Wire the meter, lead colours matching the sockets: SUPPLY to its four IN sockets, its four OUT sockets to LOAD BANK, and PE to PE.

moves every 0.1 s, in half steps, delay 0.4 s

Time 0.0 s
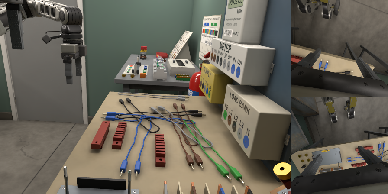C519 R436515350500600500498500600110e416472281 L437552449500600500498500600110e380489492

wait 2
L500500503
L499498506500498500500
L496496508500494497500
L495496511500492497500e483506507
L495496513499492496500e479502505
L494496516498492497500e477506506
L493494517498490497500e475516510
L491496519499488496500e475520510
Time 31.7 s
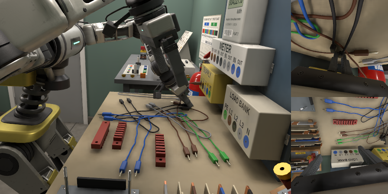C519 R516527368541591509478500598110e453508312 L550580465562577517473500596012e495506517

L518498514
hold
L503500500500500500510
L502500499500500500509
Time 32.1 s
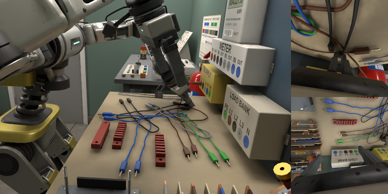C519 R516527368541591509478500598110e453508312 L552580467562577517473500596012e495505517

hold
hold
L499500498
L493500497
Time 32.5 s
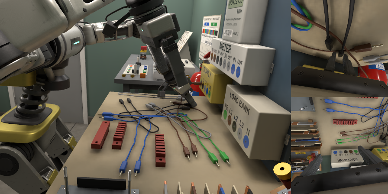C519 R516527368541591509478500598110e453508312 L554579468562577517473500596022e495505518

L488500496
L485500496
L486502498
L492502499
hold
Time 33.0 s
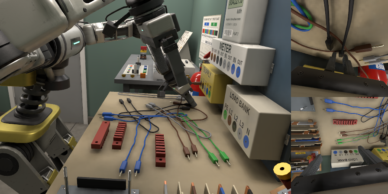C519 R516527368541591509478500598110e453508312 L553579468562577517473500596021e495505518

hold
L500500500500500500479
hold
hold
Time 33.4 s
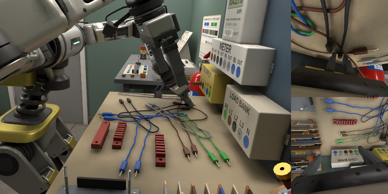C519 R516527368541591509478500598110e453508312 L551580467562577517473500596021e494505518

hold
hold
hold
L489474498
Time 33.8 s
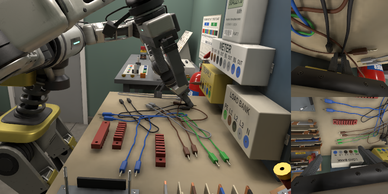C519 R516527368541591509478500598110e453508312 L550580467562577517473500596012e495505518

L477446499500504497500e486460515
L472422505501514492500
L477416516504522488500
L489426540504526485500
L501448560502528482500e438480588
L520486569500528483500
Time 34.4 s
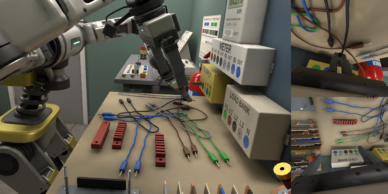C519 R516527368541591509478500598110e453508312 L547572467564576516475500597012e493501520

L535516566501524487500
L546526544501514492500
L545522519
L528512505
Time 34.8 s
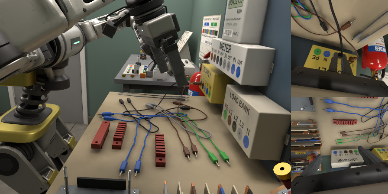C519 R516527368541591509478500598110e453508312 L546558477574567503495501600012e482494535

L510504500
hold
hold
hold
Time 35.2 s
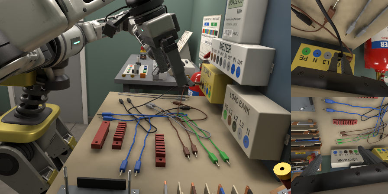C519 R516527368541591509478500598110e453508312 L555563485578563497504500600012e477499544

hold
L504500499500500503500
L512500499
L514498500500500503500
